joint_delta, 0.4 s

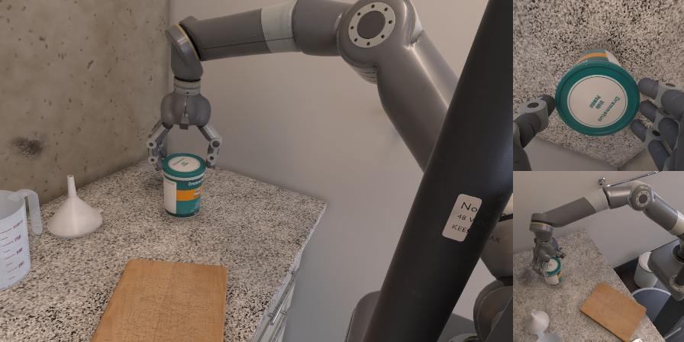R joints -54 47 28 61 -50 84 -64, 339 659 151, 10 7 -99, -50 87 1, 106, tips 0 -67 176, 30 56 177, 0 63 178, -30 56 178. Torso joints 771. Camera -310 212 494, 85 33 -41, 41 -90 13

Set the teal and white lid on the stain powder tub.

R496550497415503592424485t500504500i500497500m500498500r500499500
